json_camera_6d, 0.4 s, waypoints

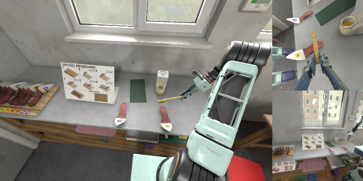R 322 44 777, -61 60 52, 14 -56 82, 13. Base. Head 6 49. Camera 762, 0 -66 -75
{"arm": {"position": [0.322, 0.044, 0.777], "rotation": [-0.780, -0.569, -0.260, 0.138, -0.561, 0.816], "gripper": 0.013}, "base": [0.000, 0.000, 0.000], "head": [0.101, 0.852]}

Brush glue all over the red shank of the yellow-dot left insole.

{"arm": {"position": [0.346, 0.106, 0.791], "rotation": [-0.642, -0.560, -0.524, 0.007, -0.688, 0.726], "gripper": 0.009}, "base": [0.000, 0.000, 0.000], "head": [0.098, 0.850]}
